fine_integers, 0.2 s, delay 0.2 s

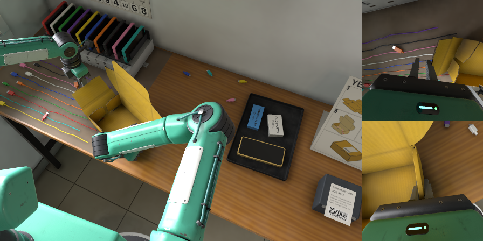R 506 30 25, 52 -27 -81, -46 -89 0, 10. L 659 343 91, -1 1 -100, -44 -90 0, 18. Base. Camera 94 -314 1044, 47 20 -86, 34 -94 -4
50586,3015,2453,27799,-6816,8936,962,65901,34306,9066,-30535,7160,158,1815,0,0,0

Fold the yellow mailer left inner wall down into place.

50802,2795,1988,27541,-6837,9337,784,63128,28449,11896,-30564,7178,151,3783,5,-3,3
